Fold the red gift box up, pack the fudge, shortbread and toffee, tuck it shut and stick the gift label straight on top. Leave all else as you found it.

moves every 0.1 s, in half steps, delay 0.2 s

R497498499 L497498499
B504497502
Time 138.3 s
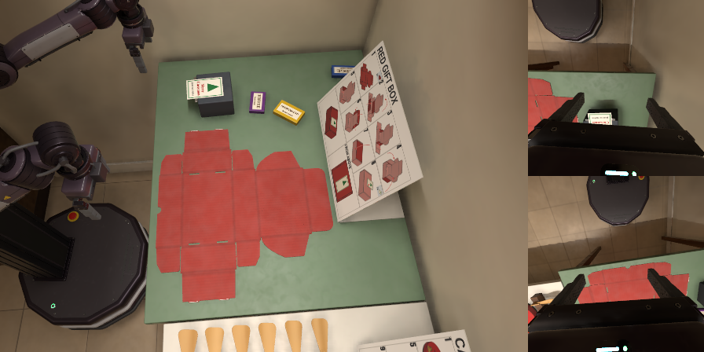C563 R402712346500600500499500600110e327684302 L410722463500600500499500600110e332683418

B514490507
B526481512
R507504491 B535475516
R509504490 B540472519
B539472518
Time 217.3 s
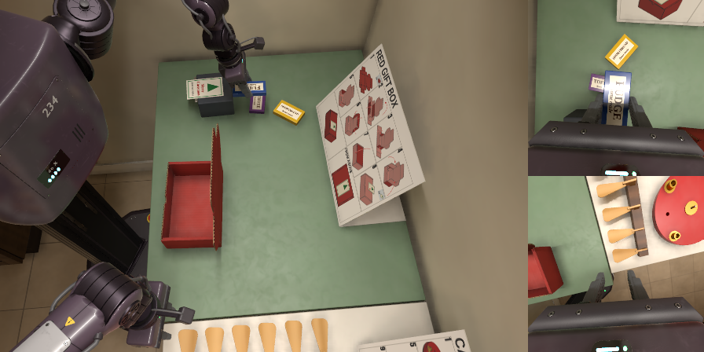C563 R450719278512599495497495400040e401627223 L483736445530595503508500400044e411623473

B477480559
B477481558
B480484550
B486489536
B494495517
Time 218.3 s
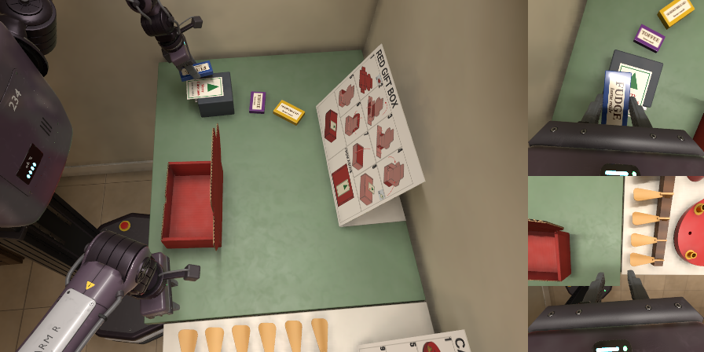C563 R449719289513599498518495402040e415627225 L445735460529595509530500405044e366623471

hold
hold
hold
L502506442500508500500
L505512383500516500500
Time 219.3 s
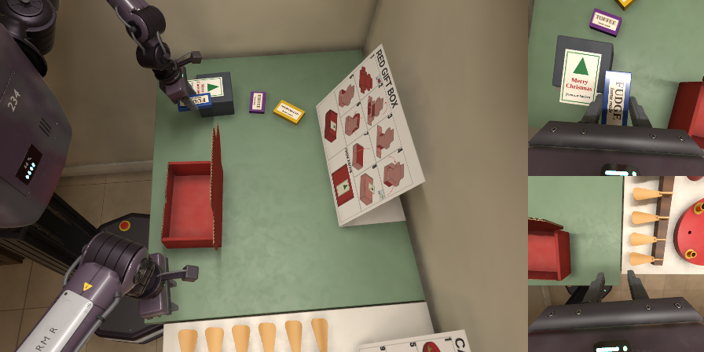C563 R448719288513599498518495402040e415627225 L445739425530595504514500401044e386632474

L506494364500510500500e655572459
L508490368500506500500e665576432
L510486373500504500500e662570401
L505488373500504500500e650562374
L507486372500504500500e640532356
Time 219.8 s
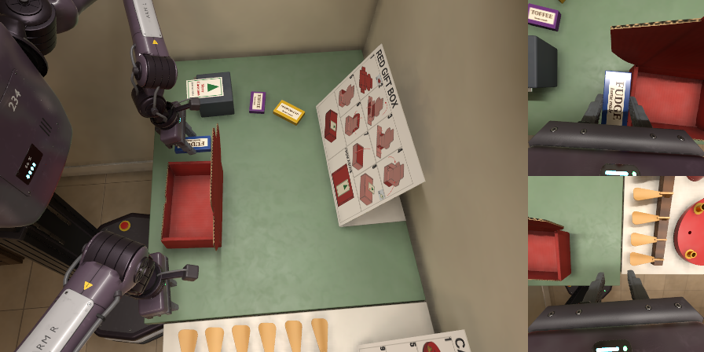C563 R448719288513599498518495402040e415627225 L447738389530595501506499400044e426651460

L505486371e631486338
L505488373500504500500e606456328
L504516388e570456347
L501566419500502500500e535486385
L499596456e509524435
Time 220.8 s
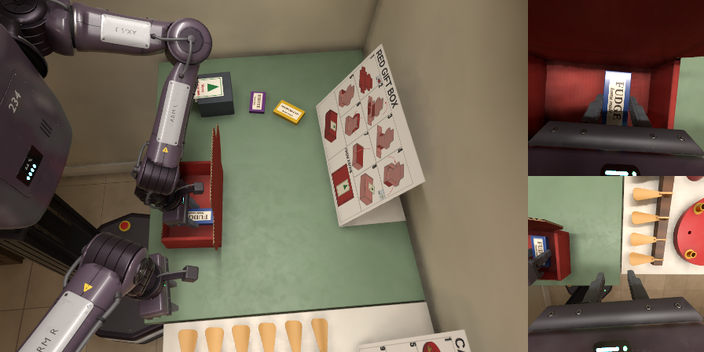C563 R448719288513599498518495402040e415627225 L449762349531595501502500400044e455659408

hold
hold
hold
hold
hold
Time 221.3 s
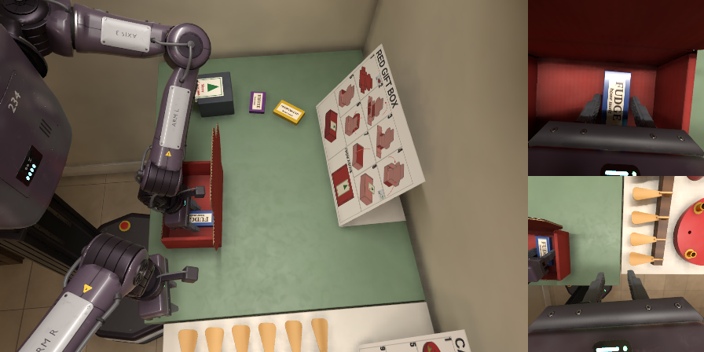C563 R448719288513599498518495402040e414627225 L449764349531595501501501400053e454660408

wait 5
L499498503
hold
hold
L498440501
L499380504497500499503e515436514
L499366522e522394513
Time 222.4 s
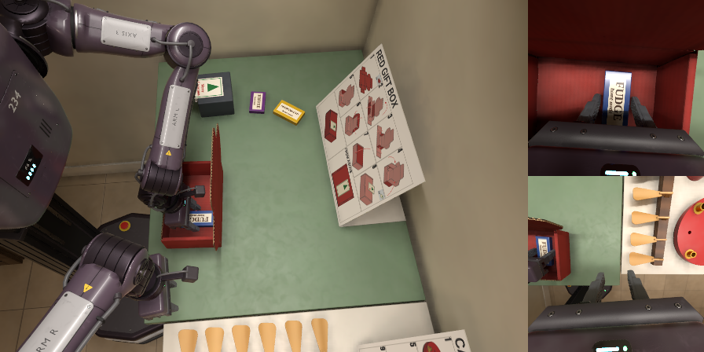C563 R448719288513599498518495402040e414627225 L449763350530595501501501400053e455658409

L496384548502502499512e518370519
L493434592503506501500e492402577
L490482627503508501521e458452636
L487506636500508500500e430478661
L487510630500508500509e408474652
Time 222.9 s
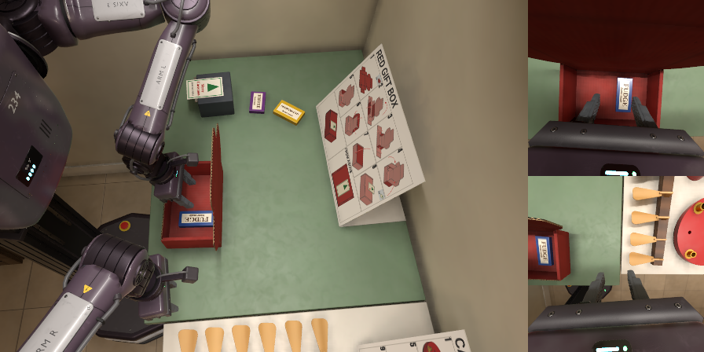C563 R448719287513599498518496402040e415627225 L448736363531595500498500400070e454634427

L489510610500506500500e399472628
L491506586500506500500e397482605
L493506575e383504593
L495506574501506502507e356528590
L504506582500508500500e335540574
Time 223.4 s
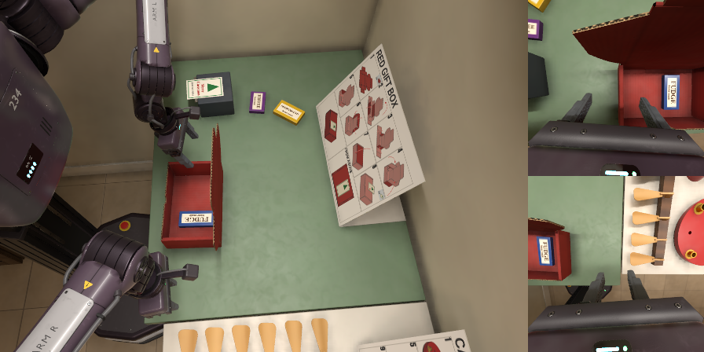C563 R448719289513599498518495402040e414627225 L447739393531595497492500400083e426630462

L513504589500510500500
L525502589500512500500e373534526
L563498581502518499500e454508508
L603492574502522499500
L626486561502524499500
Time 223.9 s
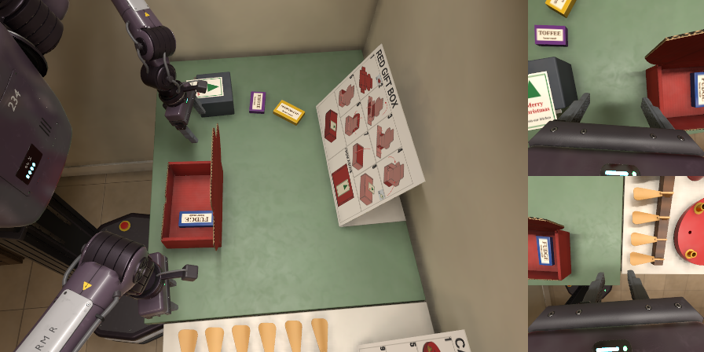C563 R448719289513599498518495402040e415627225 L452740416530595494483499401090e391638474

L627486558500524500500
Re502500499 L625484557500524500500e577494483
L621486559502524499500e581498477
L616502556500524500500e594498466
L615514554499522498500
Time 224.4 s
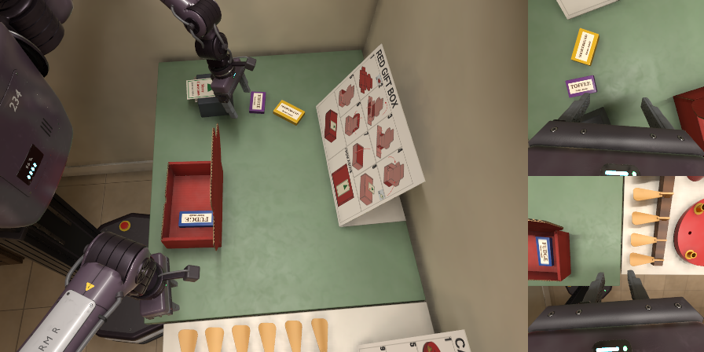C563 R449719288513599498518495402040e415627225 L487737433528595487461499408090e410635470

L592538543502516499500
L564550530502512499500
L531534516
hold
hold
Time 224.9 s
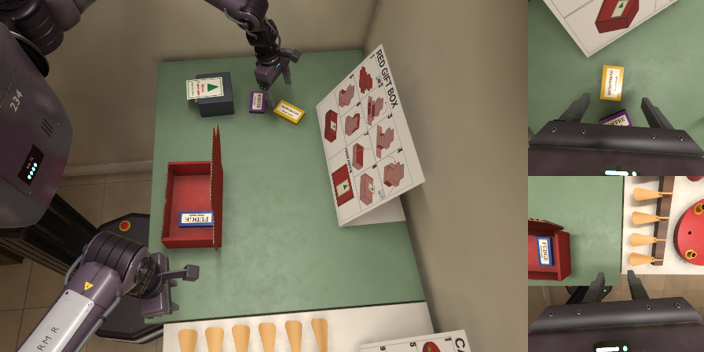C563 R449719288513599498518495402040e414627225 L512746444525595482446499416090e430639459

hold
hold
hold
L499500498
L499498496
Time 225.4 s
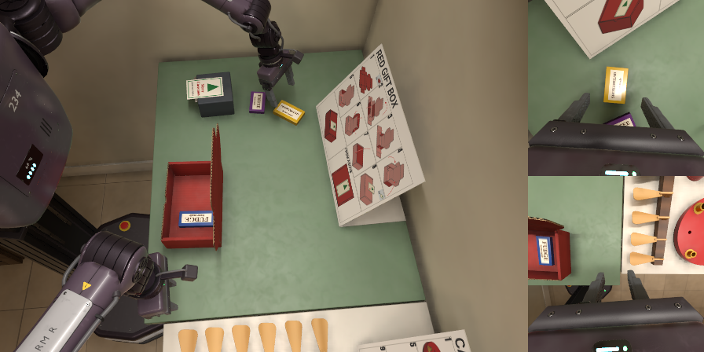C563 R448719288513599498518495402040e414627225 L512746444526595483446499416090e430639459

hold
hold
L497498499
hold
L503514497
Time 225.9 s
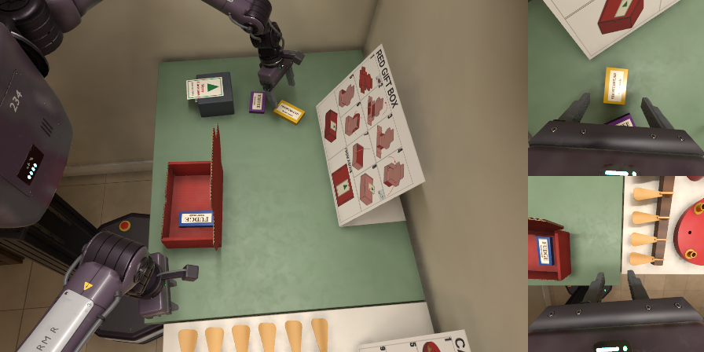C563 R448719289513599498518495402040e414627225 L512746444526595483446500416090e430639459

L510542492501500497500
L515560488501500497490
L515564488
L513556489500500500484
L509544490
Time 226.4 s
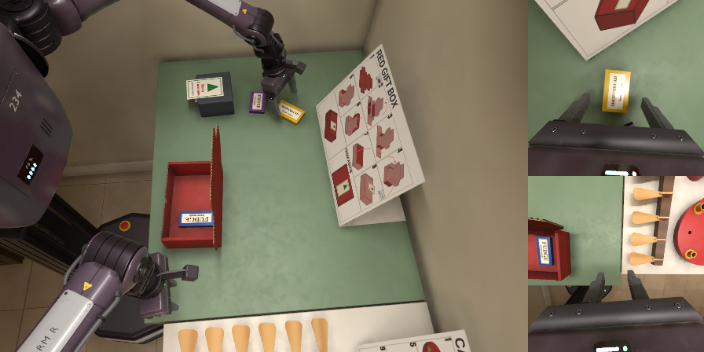C563 R448719288513599498518495402040e414627225 L516758442526595483446500416088e436646453

L506526494
hold
hold
L497496499502500499468
L497498499
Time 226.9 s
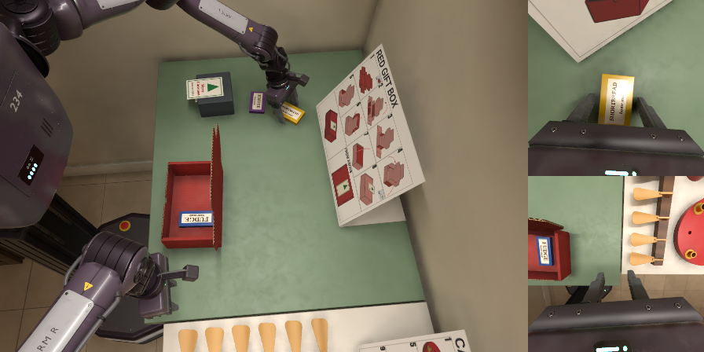C563 R448719288513599498518495402040e414627225 L517765441526595483446500416074e439651449

hold
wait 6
L496498501
hold
hold
hold
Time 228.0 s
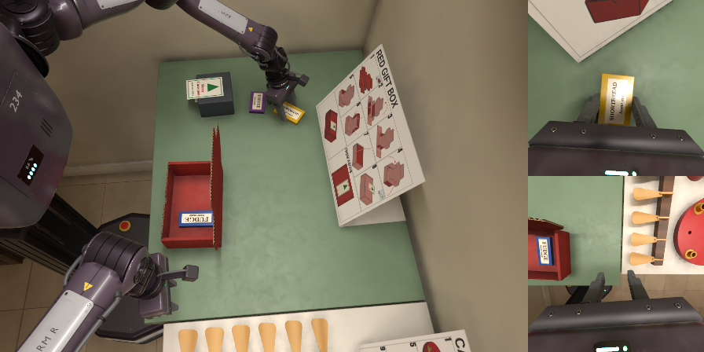C563 R448719288513599498518495402040e414627225 L517765441526595484446500416054e439650449

L485440493
L467384486
L453364483500498500500
L438382475498496501500
L412424463498488501500
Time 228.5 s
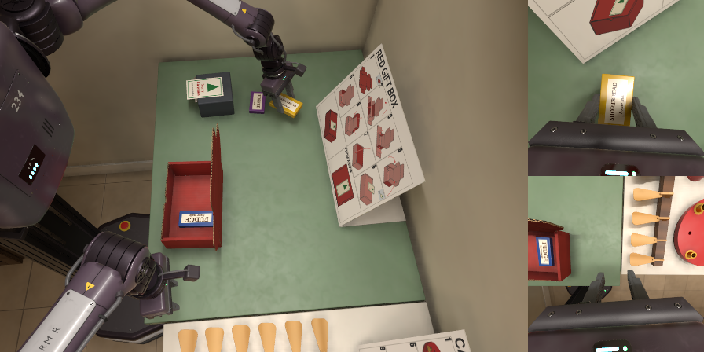C563 R448719289513599498518495402040e414627225 L511746439527595484447501415054e429639459

L386472454500480500500
L373498448500476500500
L370506447498474501500
L369510449498474501500
L371512449500476500500
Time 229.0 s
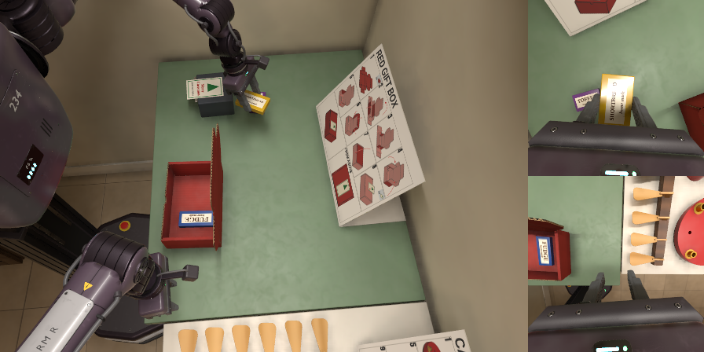C563 R448719289513599498518495402040e414627225 L478738427530595490465501406054e405637471

L370512447500476500500
L377508440500476500500
L406502417500478500500
L439496395500480500500
L475490388500484500500
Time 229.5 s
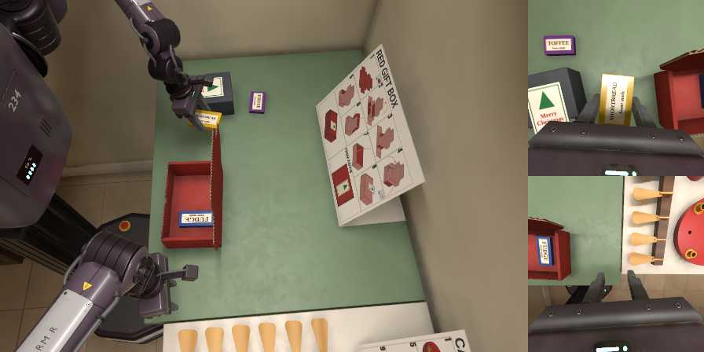C563 R448719289513599498518495402040e414627225 L449740412532595496485501401054e394637474

L501486391500488500500
L510486392499490503500
L508488393500490500500
L505490394500490500500e625540370
L504528411500492500500e576554392
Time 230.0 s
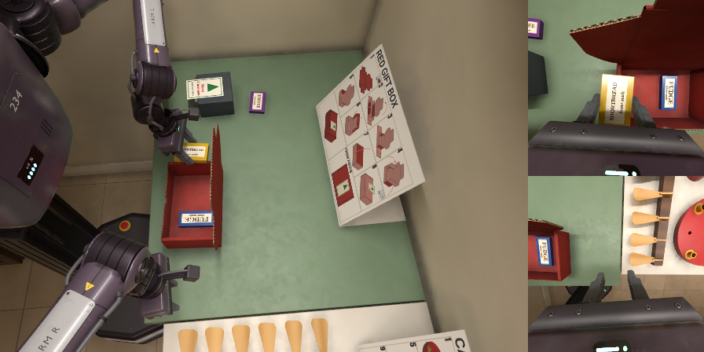C563 R449719288513599498518495402040e415627225 L447737382531595499497500400054e436645452

L502576434500492500500
L500600464
L499600490
L499582504
L498562507499500498510
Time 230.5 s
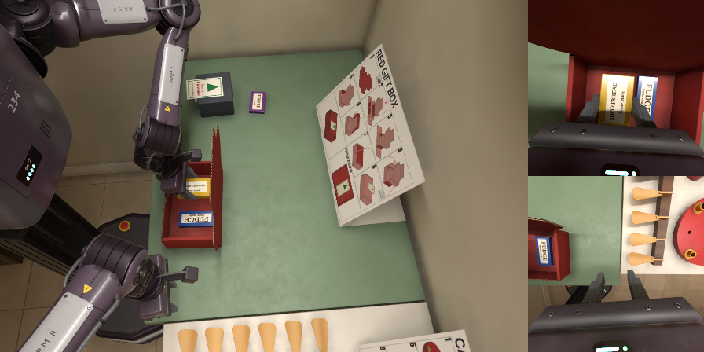C563 R448719288513599498518495402040e414627225 L448756367531595502502501400054e446661433

L499536504499500498508
hold
L501502502
hold
hold
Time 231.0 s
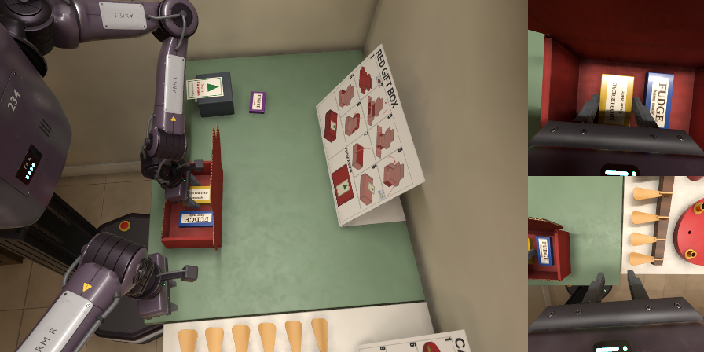C563 R448719288513599498518495402040e414627225 L448764367531595501502501400063e444664433

hold
hold
L497438499e511476507
L497380503500502500503e514456510
L497366522501506502500e516422522
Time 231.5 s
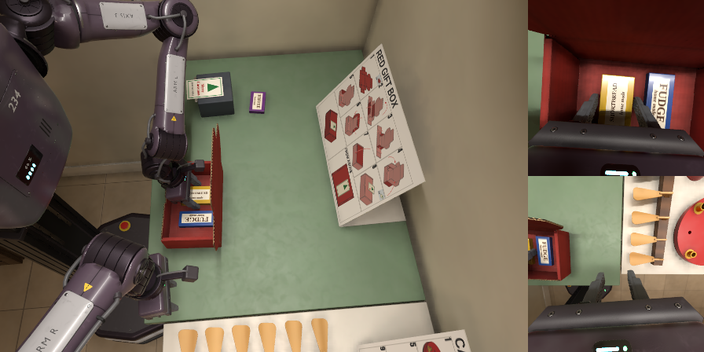C563 R448719288513599498518495402040e414627225 L448759367531595501502500400062e445662434

L495386551503510503511e507390538
L493434581505518502500e464402579
L488484604506524504500e407444619
L486510614505526507510e365468627
L487512613504528505500e342474610
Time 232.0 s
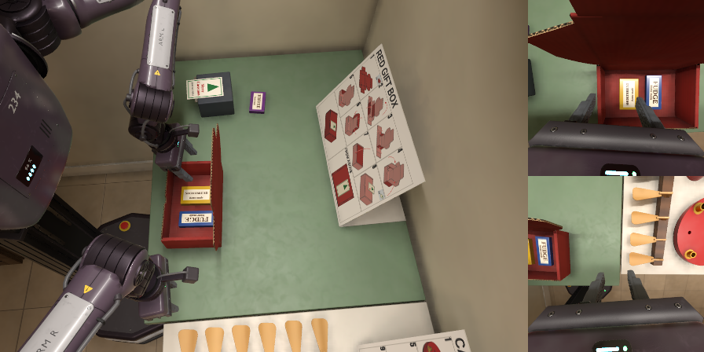C563 R448719288513599498518496402040e414627225 L447737383529596499488503401073e437641452

L491512610503530503505
L506510611506540506500
L528504620510552509500
L558496613512566510500
L586490599513578512500
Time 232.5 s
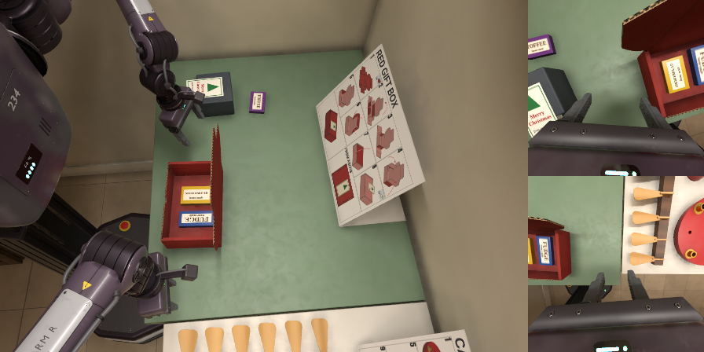C563 R448719289513599498518495402040e414627225 L449740414523597495455506411085e396637473

L602484589513584512500
L606482583513584512500
L602490582515582512500
L599500581515580512500
L583522570512566510500
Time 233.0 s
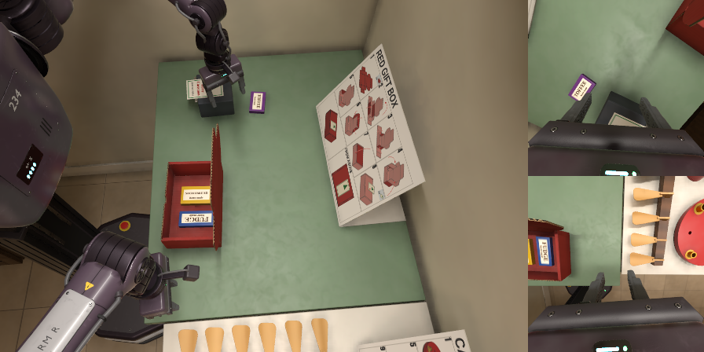C563 R448719289513599498518495402040e415627225 L476737439507600495405505468085e410635470

L563544552509548507500
L534540530506528504500
L510516511504512499500
hold
hold
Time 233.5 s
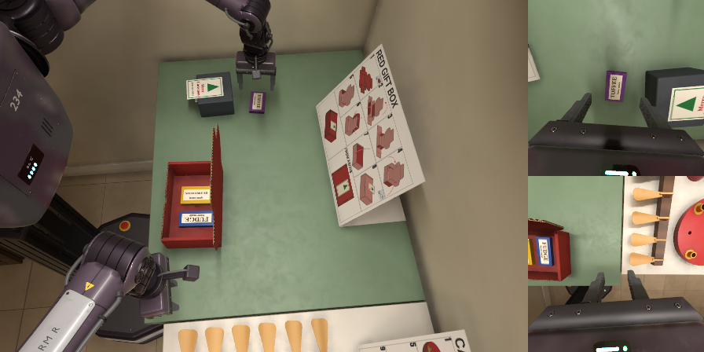C563 R449719289513599498518495402040e414627225 L492745451500600500400500507085e428636461

L497498499
hold
R499500498 L499510498
L497536499501500502500
L498560501501500502491
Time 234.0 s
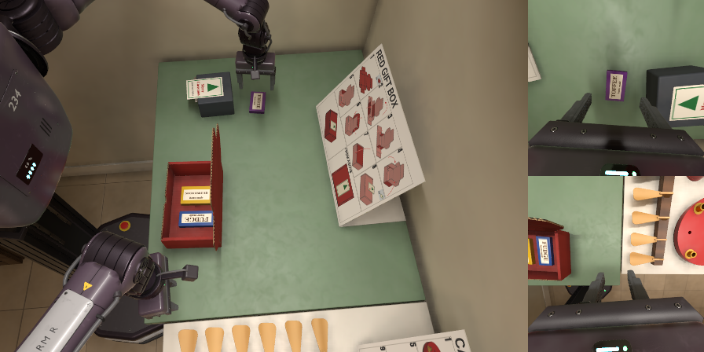C563 R448719288513599498518495402040e414627225 L491746451501600500400501507085e428636460

L498568501
L497564499500498500484
L497552499
L497536499
L497516499
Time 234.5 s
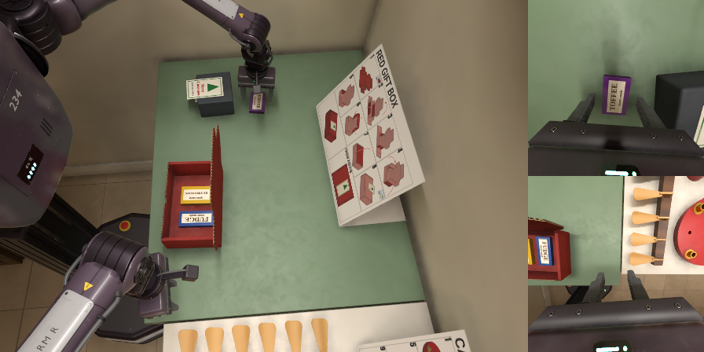C563 R448719288513599498518495402040e414627225 L491763451499600500400499506069e434645455

hold
hold
L497498499500500500468
hold
hold
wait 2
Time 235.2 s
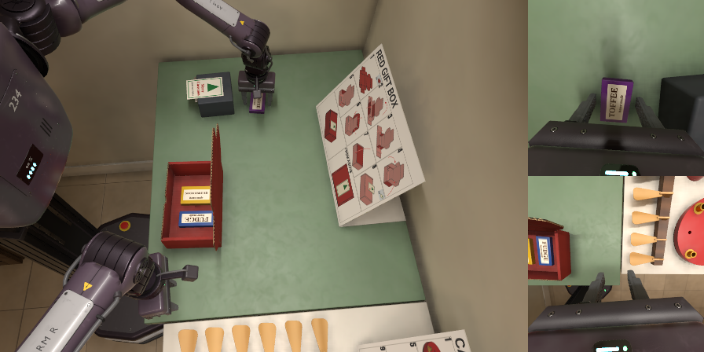C563 R448719288513599498518495402040e414627225 L491765451499600500400499506069e434646454

hold
hold
hold
L499484498
L499446498
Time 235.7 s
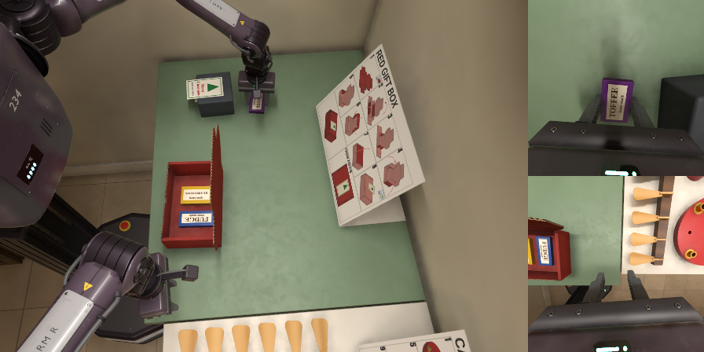C563 R448719288513599498518495402040e414627225 L491765451499600500400499506049e434646454

L499410498
L497396499
L495400498
L497412497
L499432498e493470505
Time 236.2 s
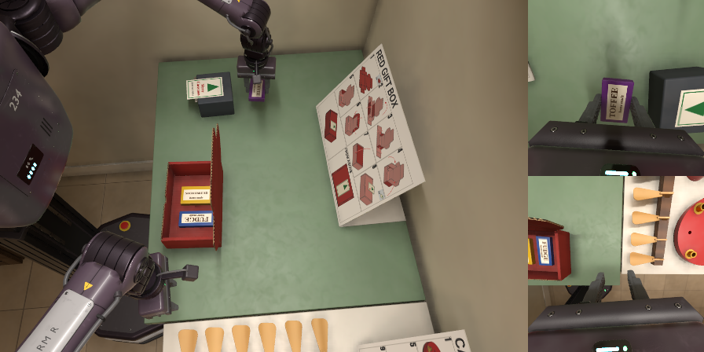C563 R448719289513599498518495402040e414627225 L491744451500600500400500506049e428636461

L499464498e502484499
L497488499e505496496
hold
hold
B498500502
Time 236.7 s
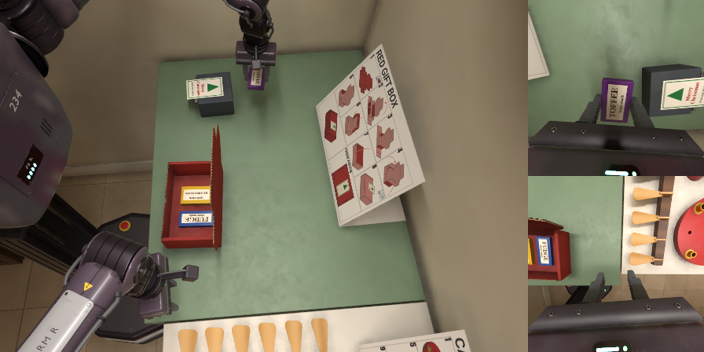C563 R448719288513599498518495402040e414627225 L492735451499600500400499506049e426632462

B488498513
B473495529
B459492543
B453490550
L489492498 B454491548
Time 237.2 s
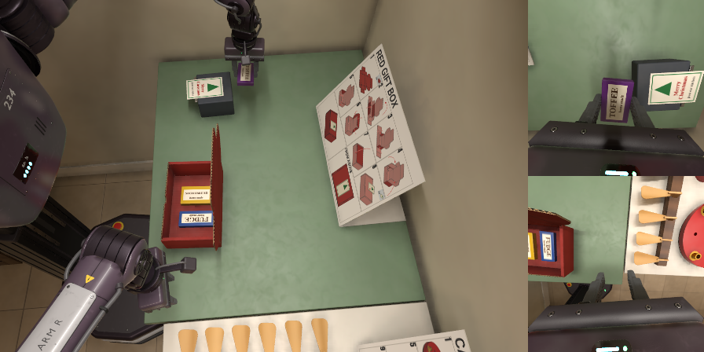C563 R441719296513599499528495404040e413627228 L468736462499600500400499496049e405632466

B464493538
B480496522
hold
hold
hold
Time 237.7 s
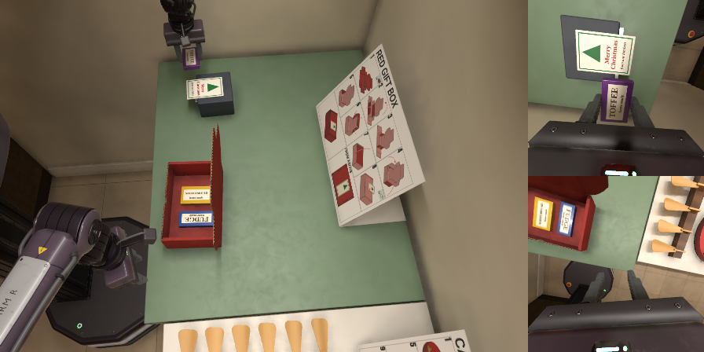C563 R430718302514599500537495407040e410627234 L441735470500600500401500487049e376633468

hold
hold
hold
hold
hold
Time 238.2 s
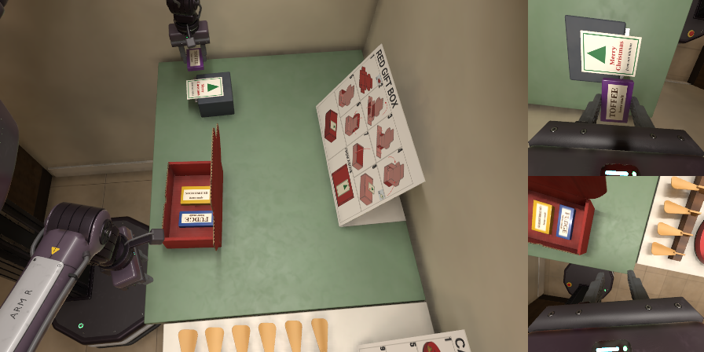C563 R431718302514599500537495407040e411627233 L442735470500600500401500487049e376632468

hold
hold
L494502441500502500500
L492506384499504498500
L495508362502506499500
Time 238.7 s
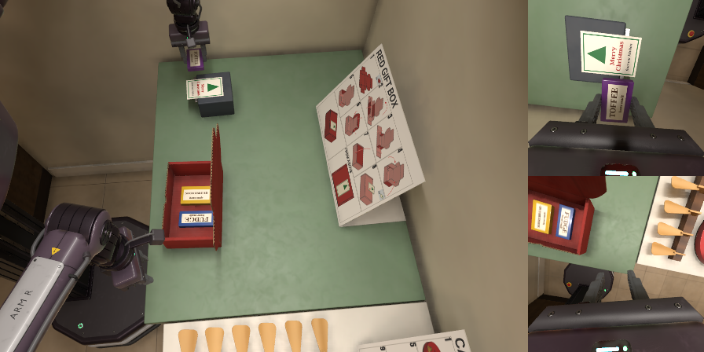C563 R432719303513599500537495407040e411627233 L443736466499600500401499487049e376633468

L497510361500506500500
L499512360500506500500
L497512363498506501500e559506468
L498508365497506499500e567504461
L499504367499506498500e572508451
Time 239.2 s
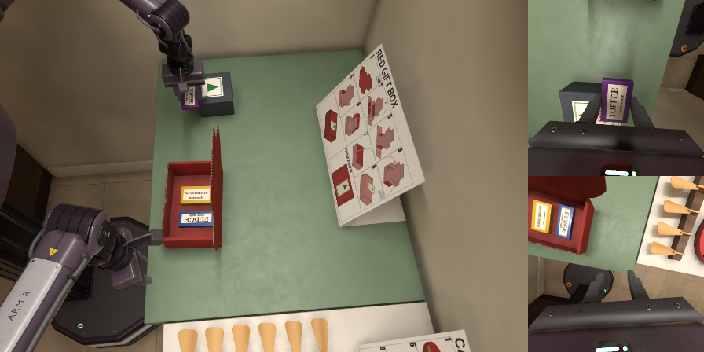C563 R432719302513599500537495407040e411627234 L442739428499600500400499493049e387634463

L502496363e575510441
L504488365500504500500e576506432
L509484365
L509484365
L509484365498502501500
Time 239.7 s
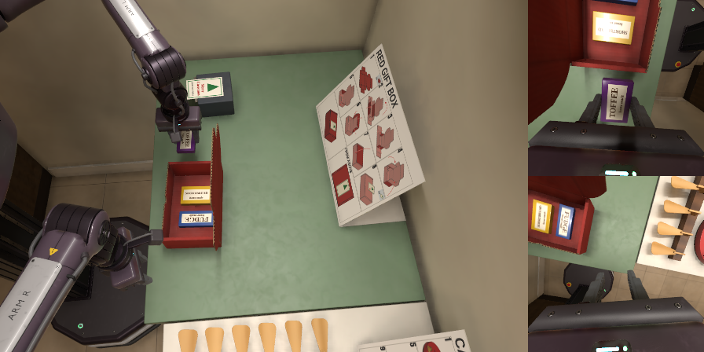C563 R432719302513599500537495407040e410627233 L442738391500600501400500497049e406636446

L508490369
L507522389499502498500
L504560416
L501584455
L500588489
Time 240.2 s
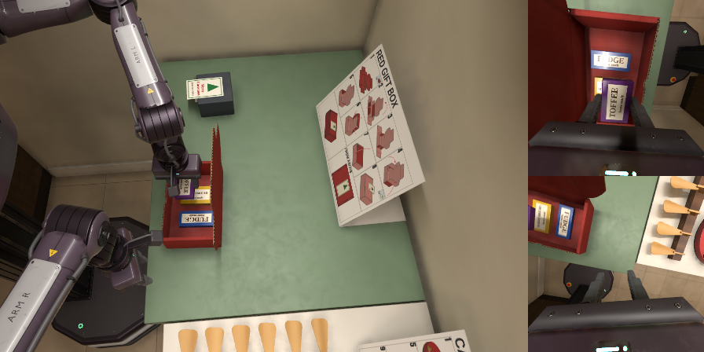C563 R432719302513599500537495407040e410627233 L444743359499600501400499498049e419642421

L499576504
L498554507499500498510
L497528503499500498508
hold
hold
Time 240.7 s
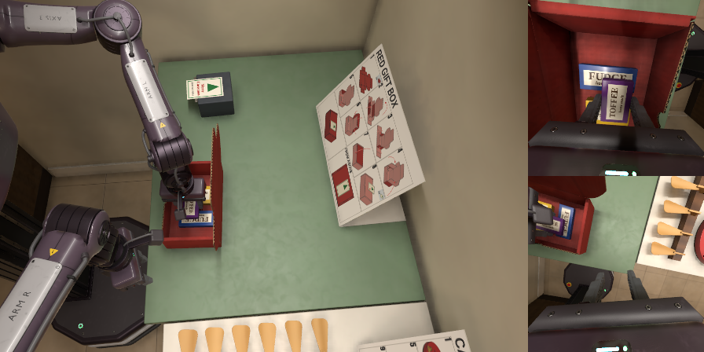C563 R432719302513599500537495407040e410627233 L444760357500600500400500498053e419652415

hold
hold
hold
hold
hold
hold
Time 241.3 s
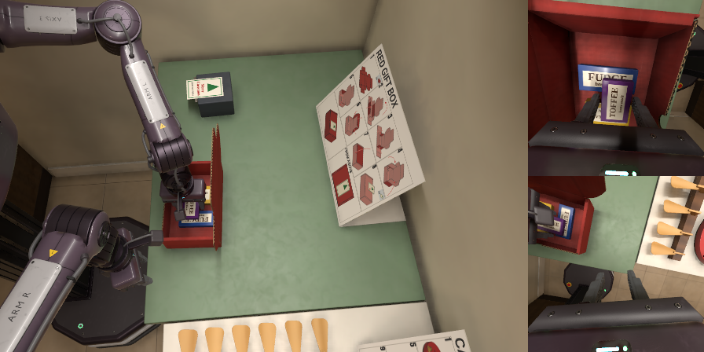C563 R432719302513599500537495407040e410627233 L444760357500600500400500498057e419652415

hold
L498500505
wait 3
R536476506499470503500 L498460501
R576454511498438505500 L496418501
R592444514498426505500e516454526 L496388506
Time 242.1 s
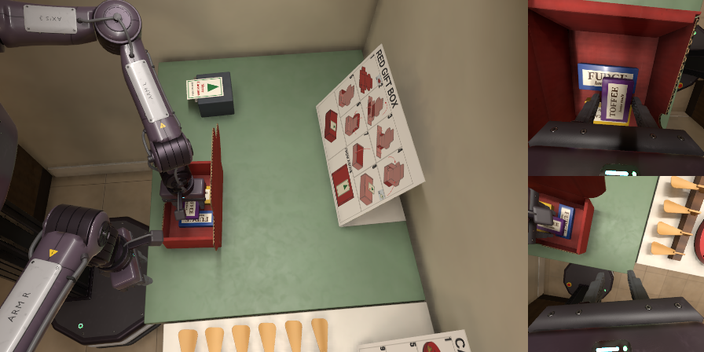C563 R432719302513599501539495408040e410627234 L444760358500600500400500498057e419651417

R589446517498426505500e522446537 L491380516501500502496
R585454525499426504500e527456546 L490388548
R578470534499428504500 L487408583500500500491
R564492549502432506500 L488420604e456404579
R550512563504438505500 L487428613501500502492e448406574
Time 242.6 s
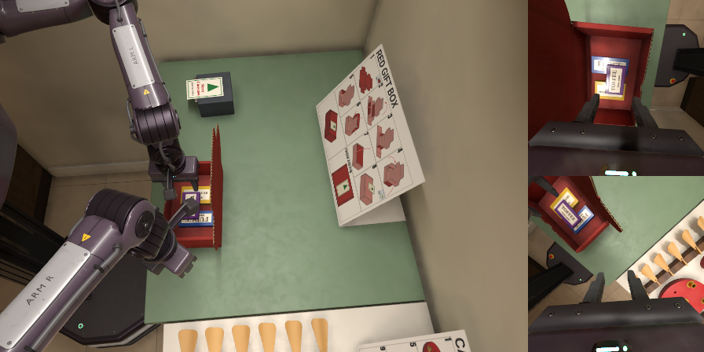C563 R457706306505600506589498454040e417616244 L443731365500600500400500498057e415634431

R537520555504448505500 L487428613501500502500e436438576
R526518544501460504500 L494432608e431444567
R513508523501478502500 L528436583497500503500e453454536
R502502506502494499500 L566444553493500505500e490474501
L593460517491500505500e525488470
